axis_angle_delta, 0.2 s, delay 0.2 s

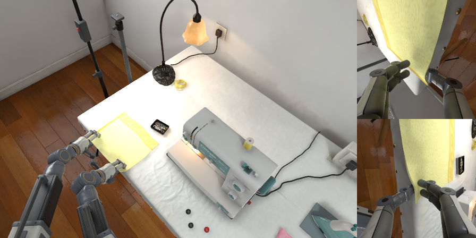R 633 6 19, 57 -31 -77, 55 -55 63, 4, tips 0 -9 145, 12 10 147, -12 14 147. L 784 154 14, 73 -25 -63, -48 48 -74, 24, tips 0 19 146, 12 -21 147, -12 -21 147. Camera 197 -245 1072, 56 0 -83, 3 -100 2

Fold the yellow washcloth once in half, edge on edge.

right position: 0.2 -0.1 0.3; gripper: 0.0; thumb: 0.0 0.6 0.0; index: 0.0 -0.8 0.0; middle: 0.0 -0.9 0.0
left position: -0.2 0.3 0.5; gripper: 0.6; thumb: 0.0 -1.0 0.0; index: 0.0 0.9 0.0; middle: 0.0 0.9 0.0
